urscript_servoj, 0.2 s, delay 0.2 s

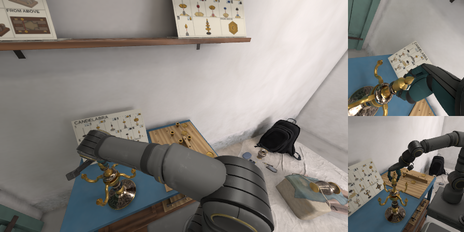R joints -32 -5 16 107 -20 47 37, 368 288 287, 0 0 -100, 94 35 0, 14, tips 13 25 104, 20 56 106, 5 48 103. Torso joints 458. Base. Camera 21 126 707, 76 -29 -59, -36 -93 0
servoj([-0.5543, -0.0943, 0.2724, 1.8609, -0.3538, 0.8174, 0.6429])
rq_move(210)
set_thumb([0.013, 0.025, 0.104])
set_index([0.020, 0.056, 0.106])
set_middle([0.005, 0.048, 0.103])
set_torso([0.458])
set_base([0.000, 0.000, 0.0000])

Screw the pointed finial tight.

servoj([-0.5546, -0.0931, 0.2739, 1.8605, -0.3549, 0.8162, 0.6441])
rq_move(255)
set_thumb([0.024, 0.048, 0.095])
set_index([0.018, 0.040, 0.101])
set_middle([0.005, 0.045, 0.102])
